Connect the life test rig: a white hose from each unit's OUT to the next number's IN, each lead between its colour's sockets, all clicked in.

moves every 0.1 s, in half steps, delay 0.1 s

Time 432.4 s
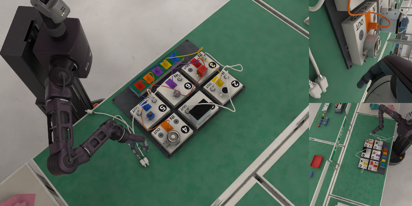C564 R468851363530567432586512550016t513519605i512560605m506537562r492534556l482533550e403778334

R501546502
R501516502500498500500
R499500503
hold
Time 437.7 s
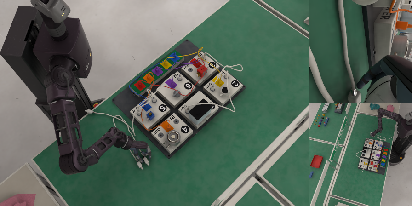C564 R470868362531568433586510550014t513520605i513558605m506537562r492534556l482533550e410788337

Rt500505500i500495500
Rt500505500i500495500
Rt500505500i501495500
Rt500504499i500496499
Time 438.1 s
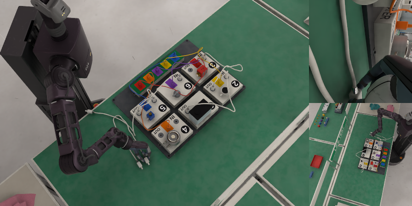C564 R470868362531568433586510550006t513526605i513553606m506537562r492534556l482533550e410788337

Rt501509497i502492497m500500498r500500498l501500499
Rt501513495i502487495m500500497l501500498
Rr500500497
R499500503t501514495i502486495m500500497l501500498
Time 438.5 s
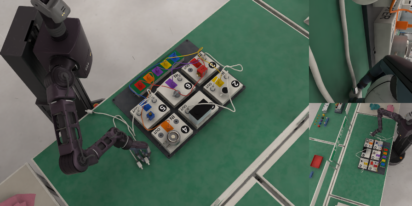C564 R470868362531568433586510550004t513528604i513551605m506537560r492534554l482533548e410788337

Rm500500497r500500498l500500498
Rr500500498
hold
Rt502513496m500500497r500500498l500500498
R502482503504500502500t502519493i503481493r500500498e499484496
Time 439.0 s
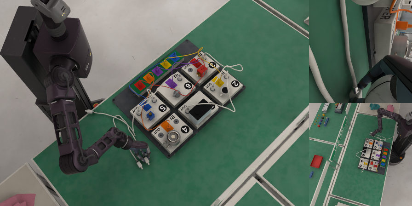C564 R470868362531568433586510550003t512528604i513551605m506537557r492534551l482533546e410788337

R504454507511500505500t503521492i504479492r500500498e487464487
R516422513522500512500m500500498r500500498l500501498e476444482
R526402524537498519500i504480491m500501498r500501498
R537392533543498521500
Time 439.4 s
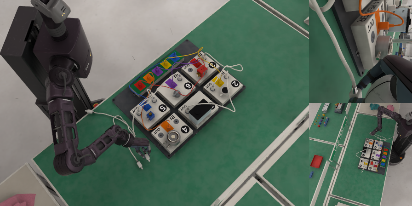C564 R472854364525580445585509552003t513528604i513551605m506537553r492534549l482534543e406778334

R542386541546498522500l500501499
R548392547546496525500
R552398552546496525500r499501499
R558412557550496527500
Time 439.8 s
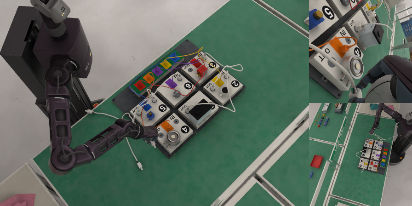C564 R482831375510596475582506556004t513528605i513550605m506538553r492535548l482535543e408769333

R559434559549496530500
R561456562550494531500
R562480564550494531500
R560516561549494530500
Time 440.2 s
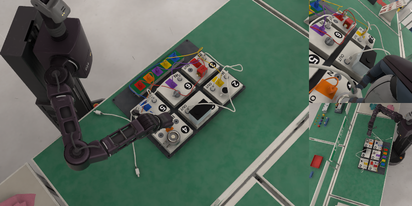C564 R494821388488599510579504562004t513528605i513550605m506538553r491535547l482535543e424767338

R555552557550494531500e582548543
R548584550547494531500e584570557
R544602540543496531500
R533604531538496528500
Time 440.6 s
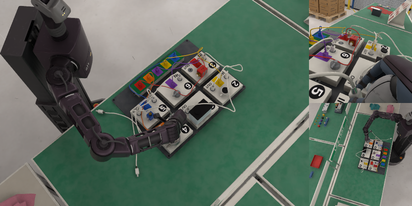C564 R503834399466586537575501566004t512528605i513550605m506538553r491535547l482535543e438776346

R521588520528496520500
R508562512518498512500
R502526506
hold
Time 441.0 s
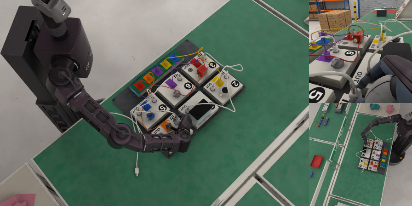C564 R507850404454572551574499568004t512528605i513550605m506538553r491535547l482535543e450793363

R499498498
hold
hold
hold
R498502501501500509500t504522491i503481492r500501500
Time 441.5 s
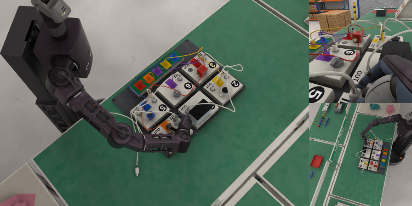C564 R507850403454573551574499567004t512528605i513550605m506538553r491535547l482535543e450794363

R500508500503500515500
R502512503502500511500
R499514503
R497512502t505521492i500480491
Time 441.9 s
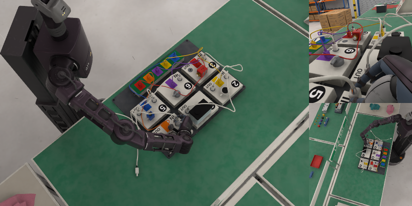C564 R507852403449569552574503567003t511529604i517551606m506538553r491536547l482535543e453796369

R498508501
R498506501t507521492
R498510501498500501500
hold
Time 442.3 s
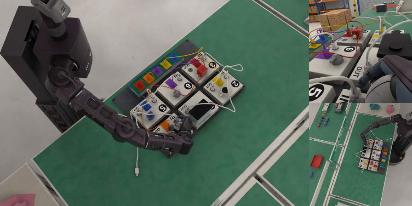C564 R507853403450568553574503567003t512528604i515551605m506538553r491536547l482535543e454797370

hold
hold
hold
R497498502
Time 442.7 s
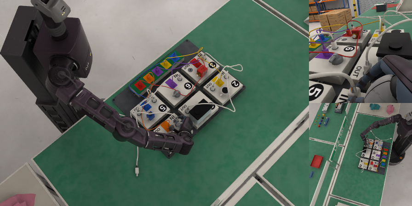C564 R507853403449568553574503567004t515528605i515550605m506538553r491536547l482535543e454797371

R499490503
R499488503
R499486503
hold
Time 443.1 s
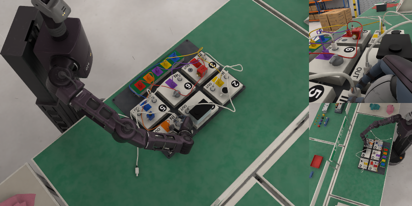C564 R507852403449568552574503568004t515528605i514550605m506538553r491536547l482535543e453796369

hold
R498498501
hold
hold
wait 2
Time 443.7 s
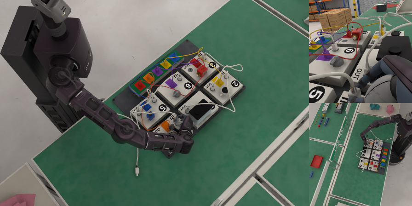C564 R507851403449569552574503568004t515528605i514550605m506538553r491536547l482535543e453795368

R497498502
hold
hold
hold
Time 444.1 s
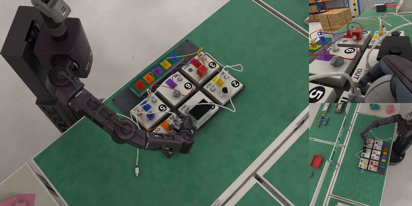C564 R507851403449569552574504568004t515528605i514550605m506538553r491536547l482535543e453795368

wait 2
R497498502504500495500
R497500502506500491500
R498506501
R498510501501500497500
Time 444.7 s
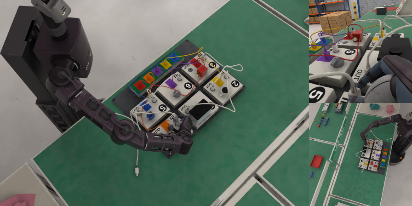C564 R507851403452569554574499568004t515528605i514550605m506538553r491536547l482535543e452797368

R499510503
R499508503
R497508502
R497508502
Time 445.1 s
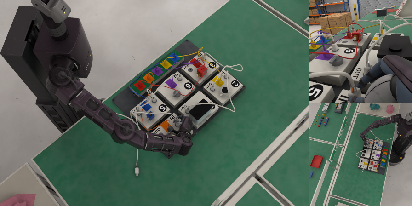C564 R507853403452569554574498568004t515528605i514550605m506538553r491536547l482535543e453798369

hold
hold
hold
Rt500521492i502481492
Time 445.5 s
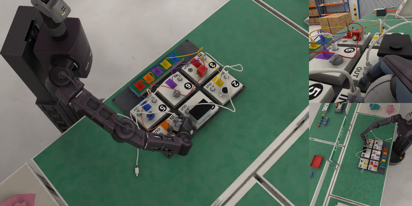C564 R507854403452569554574498568004t516528605i514550605m506538553r491536547l482535543e453798370

R497504499
R497508499t500520493i502482493
R497512499
R498514501t500519493
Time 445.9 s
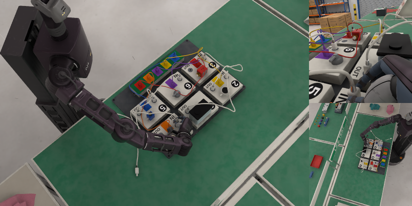C564 R507855403452569554574498567004t516528605i516551606m506538553r491536547l482535543e453799371

R498514501
R497516502
R497518502
hold
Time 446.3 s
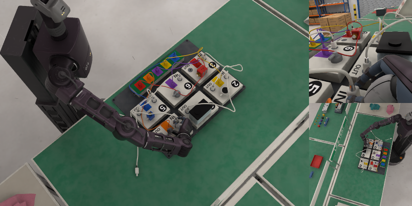C564 R507856403452569554574498567004t517528605i518551606m506538553r491536547l482535543e454799373

hold
hold
R497504502t499509497i499489496
R497498502t500499500i500499500
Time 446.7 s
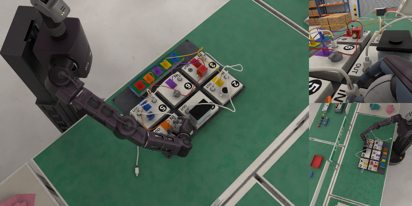C564 R507856403452569554574498568004t517528605i518551606m506538553r491536547l482535543e454799373

Rt500498500i500502500
R498496504t501496500i501504500
R494478506
R492462510e483474456
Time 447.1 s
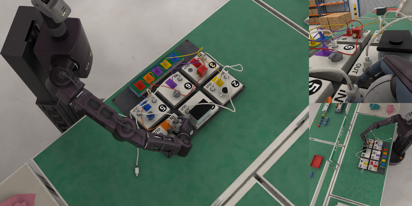C564 R507856403452569554574499568008t517525605i518554606m506538553r491536547l482535543e452798369

R493470507t499498500i499501500m500499502r500500501l500500501
Rt497499500i497501500m500500505r500500503l500498504
Rt496499500i496500500r500498505l500499503
Rm499500505r500499503l501499505
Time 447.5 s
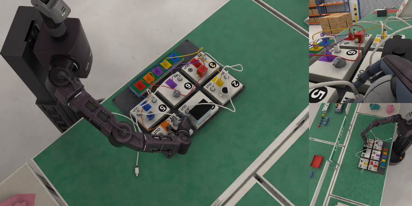C564 R506851404452569554574499568011t517523605i517556606m506537555r491536548l482534544e451796365

Rt497506500i497495500m499499506r500498506l501499505
R500498500i499494500r500499504
R500496500i499493500
Rt500505499i500493498
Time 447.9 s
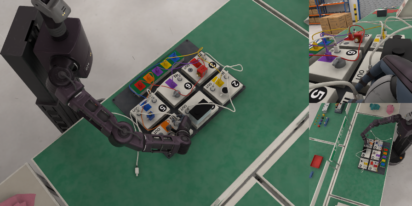C564 R506851404452569554574499568005t513526605i513552606m505537562r491534555l482533550e451796365

R498498501t502518493i503481492m500500498r500500499l500501498
Rt500502500i500499500m501500500r500500501l500501500
Rt500502500i500499500
R500500500t501511496i502490496m500500499r500500499l500500499
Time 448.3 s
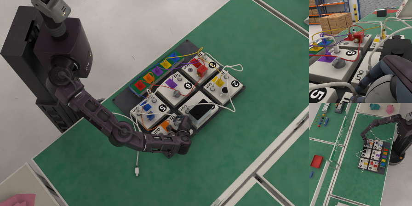C564 R506851404452569554574498568000t512530604i513547605m505537562r492534555l482533549e451795365

R503502498t503520492i504480491m500500497r500500497
R502506499t502515494i503485494
R500510500t501512495i502488495m500500497r500500498l501500498
R498516501t500510496i501489496m500500497r500500498
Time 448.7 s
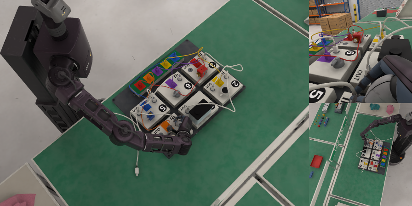C564 R507851403452569554574498567000t514531604i515546605m506537559r492534553l482533548e452796367

R498518504t499509497i499491496r500500498l501501498
R497526502t499512496i501489495m500500497r500500498l500500498
R497530499t500516495i503486494r500500498
R497524499t500518493i503483493m500500498r500500498l500500498
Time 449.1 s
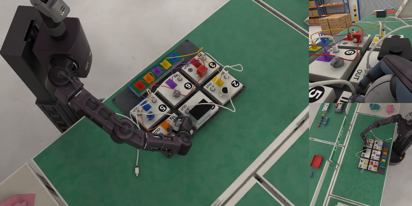C564 R507852403453569555574497567000t515530604i514546605m506537556r492534551l482534546e453797370

Rt500523490i503478489m500500498r500500498
Rr500501498l500501498
Rt498520491i501479490m500501498
R495518503t499514495i501485494
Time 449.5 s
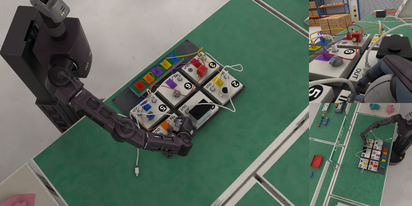C564 R507853403453569555574497567000t517531604i515546605m506537554r492534549l482534544e454797370

R495510503t500505498i501495498m500500501r500500501l500500501
R495500503t500499500i500501500r500499501
R495496503t501497500i501503500
R498488504t501495500i500505500
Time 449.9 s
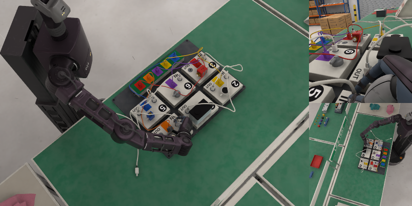C564 R507852403452569554574498567000t516530604i515548605m506537554r492534549l482534544e452797368

R502472499t499489500i499511500m500499503r500500503l501499502
R509454492t497491500i498510500m500500505l500499503
R518434480m500500505r500500503l500500503
R519420475499496498500i499502500m500500505l500500503
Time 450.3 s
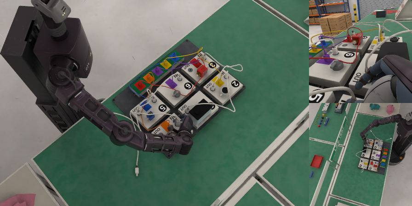C564 R508847402452569554574499568012t515522604i514557605m506536557r492533551l482533546e452794366

R498426494498486497500i499500500r500500502l500500501e505454482
R471444517495474496500t499500500l500500501
R447470533495470496500r500500502l500500501
R435488539495468496500
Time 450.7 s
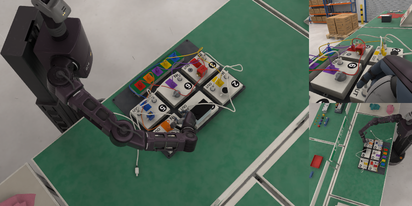C564 R507832401447572546565499576016t513519604i513559605m506536562r492533554l482533548e452784360

R421498541495468496500r500500502l501499501
R413498539495470496500e465488463
R405498538498470497500e464488464
R393498538499470498500e462492465
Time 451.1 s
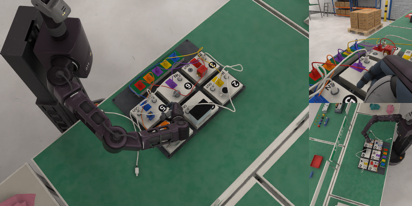C564 R489831408441575530546500589015t513520604i513559605m506536562r492533556l482533550e445782353

R388498537499472498500e462492468
R386494536499472498500
R413494525500480500500
R448494513500488500500
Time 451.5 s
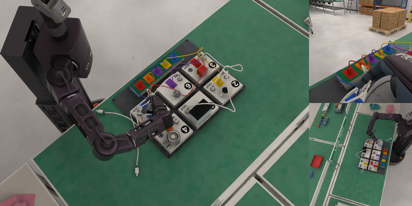C564 R469831414438576518528500596015t513520604i513559605m506536562r492533556l482533550e439781347

R478496507
R493498504
hold
hold
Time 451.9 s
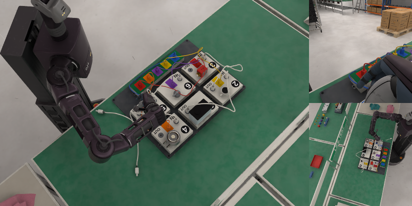C564 R462830415437576515523500597015t513520604i513559605m506536562r492533556l482533550e436781346

B499500500
B492500500
B479501500
B464501500
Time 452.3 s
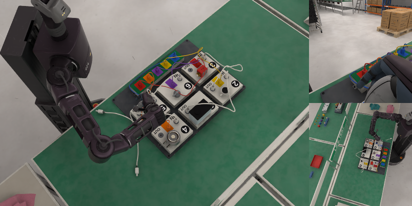C564 R459830416437576515523500597015t513520604i513559605m506536562r492533556l482533550e433781346

B452502500
B444502500
B441502500
B442501501
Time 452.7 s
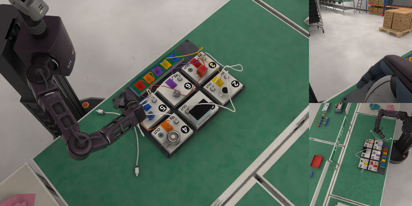C564 R435830420437576515523500597015t513520604i513559605m506536562r492533556l482533550e410781350

B447501501
B456501500
B469501500
B483501500
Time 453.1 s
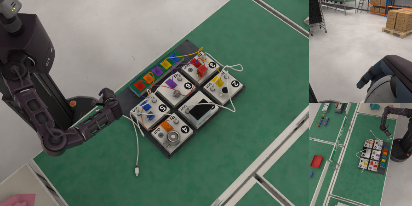C564 R415830423437577515523500597015t513520604i513559605m506536562r492533556l482533550e391781353

hold
hold
hold
hold
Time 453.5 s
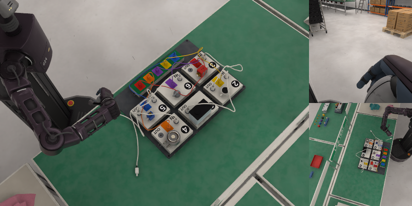C564 R416830423437576515523500597015t513520604i513559605m506536562r492533556l482533550e390781354

hold
hold
hold
hold
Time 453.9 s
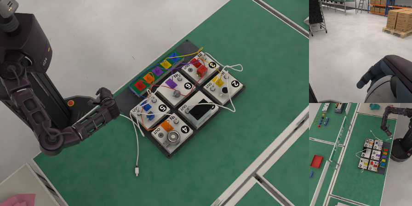C564 R415830423437576515523500597015t513520604i513559605m506536562r492533556l482533550e390781354

R500532500
R502566499
R500594500
R501606502500500500500
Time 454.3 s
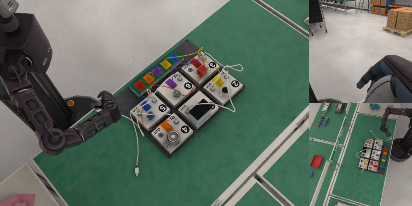C564 R416839423437576515523500597015t513520604i513559605m506536562r492533556l482533550e390784355

R499602503e511548527
R498582501e508536523
R498546501
hold
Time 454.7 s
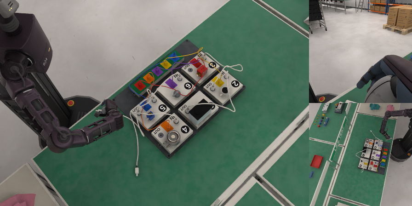C564 R416859423436576515523500597015t513520604i513559605m506536562r492533556l482533550e392795361

hold
hold
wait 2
R501500502
hold
